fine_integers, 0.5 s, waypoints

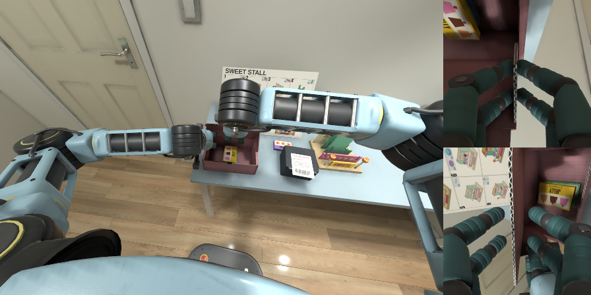R 473 44 986, 61 5 -79, -78 -7 -62, 24, tips 19 -21 131, 19 20 131, -19 20 131, -19 -21 131. L 483 154 892, 68 5 -73, -8 100 0, 0, tips 19 5 130, 19 -8 130, -19 -8 130, -19 5 130. Base. Head 12 51. Camera 128 17 1309, 61 13 -78, 21 -98 0
47297,4397,98646,-19068,17482,-6041,2431,1853,-2060,13062,1857,1991,13102,-1857,2011,13095,-1857,-2057,13105,48304,15385,89236,-947,23890,333,0,1861,460,13013,1857,-820,12982,-1857,-796,12972,-1857,511,13004,0,0,0,2082,8906

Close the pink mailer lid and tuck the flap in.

47345,4362,98610,-19031,17444,-6036,892,1853,-1312,13062,1857,1095,13102,-1857,1129,13095,-1857,-1157,13104,48326,15322,89244,-1004,23935,289,32,1861,-1079,12196,1857,1755,11402,-1857,1597,11516,-1857,-1891,11503,3,8,-1,2068,8906
